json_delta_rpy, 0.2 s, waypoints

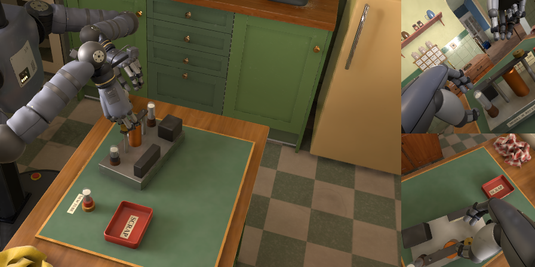R 546 -177 220, 15 52 -84, 49 -78 -39, 44, tips 15 17 124, 23 76 125, 6 76 125, -10 40 66, -21 39 60. L 489 5 182, 49 -23 -84, -76 36 -55, 37, tips 15 -21 125, 24 -73 126, 6 -73 125, -10 -40 66, -21 -39 60. Camera 881 -1162 1073, -10 74 -66, 98 19 7

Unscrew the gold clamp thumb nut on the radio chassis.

{"right": {"position": {"x": -13.4, "y": 12.9, "z": -4.0}, "rotation": {"roll": -14.9, "pitch": 3.8, "yaw": 8.5}, "thumb": {"thumb_x": 0.1, "thumb_y": -0.2, "thumb_z": 0.0}, "index": {"index_x": 0.0, "index_y": 0.2, "index_z": 0.0}, "middle": {"middle_x": 0.0, "middle_y": 0.2, "middle_z": 0.1}, "ring": {"ring_x": -0.1, "ring_y": 0.1, "ring_z": -0.5}, "little": {"little_x": 0.3, "little_y": 0.4, "little_z": -0.2}}, "left": {"position": {"x": -0.1, "y": -0.3, "z": 0.5}, "rotation": {"roll": -0.1, "pitch": 0.0, "yaw": 0.0}, "thumb": {"thumb_x": 0.1, "thumb_y": 0.2, "thumb_z": 0.0}, "index": {"index_x": 0.0, "index_y": -0.3, "index_z": 0.2}, "middle": {"middle_x": 0.0, "middle_y": -0.2, "middle_z": 0.1}, "ring": {"ring_x": 0.0, "ring_y": 0.0, "ring_z": 0.1}, "little": {"little_x": 0.5, "little_y": -0.4, "little_z": -0.7}}}
